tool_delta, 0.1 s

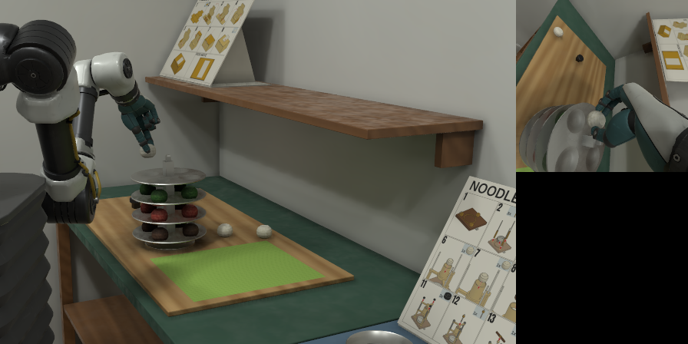R -264 291 1590, 39 92 4, -12 0 99, 27, tips 15 25 124, 24 67 125, 6 66 125, -10 42 58, -21 41 53. Base. Camera 540, 0 22 98, 100 -1 0

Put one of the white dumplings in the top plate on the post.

R500499501500500500485t500507498i499497499m500497499r500500500l501500500 B500500500
